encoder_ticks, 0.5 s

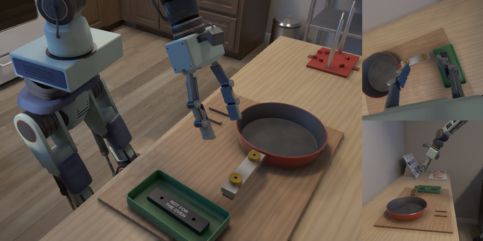R joints -18 24 -45 110 42 27 141, 581 -185 210, 47 -15 -87, -26 -96 2, 80. Torso joints 399. Camera 763 -743 642, -35 72 -60, 90 45 1
1842,2324,1535,3301,2529,2359,3655,80,399

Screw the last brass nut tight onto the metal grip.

done
